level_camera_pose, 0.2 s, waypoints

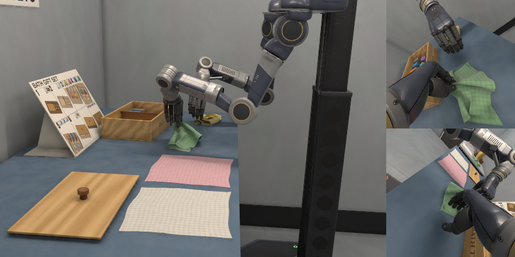R 39 388 1696, -10 99 -8, -8 -9 -99, 50, tips 15 14 125, 21 80 125, 4 79 125, -12 79 121, -28 82 109. L -51 392 1560, 5 100 4, -9 5 -99, 0, tips 15 -40 124, 22 -51 126, 4 -52 125, -12 -47 122, -28 -49 109. Base. Camera 475, 0 26 97, 100 -2 0
R510597674490599492492491401050t500500500i500500500m500500500r500500500l500500500 L487598640505600504491505401000t500500500i500500500m500500500r500500500l500500500 B500500500

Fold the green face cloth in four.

R510597672488599494490492401056t500495500i500504500m500505500r500505500l500505500 Lt505465481i497522489m501510495
